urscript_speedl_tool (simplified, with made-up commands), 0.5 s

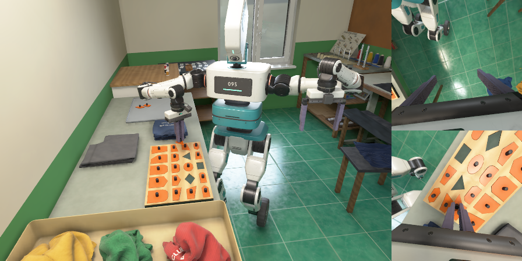R -111 657 1182, 0 100 1, -82 0 -57, 13. L 498 514 978, 0 100 0, 100 0 -5, 128. Base. Camera 1529, -2 46 89, 100 4 0

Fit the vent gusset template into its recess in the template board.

right: speedl(in_tool([0.109, 0.000, 0.068, 0.00, 0.00, 0.08]), a=5)
right: rq_move(242)
left: speedl(in_tool([0.000, 0.000, 0.000, 0.00, 0.00, 0.00]), a=5)
left: rq_move(0)
set_base([0.000, 0.000, 0.000])
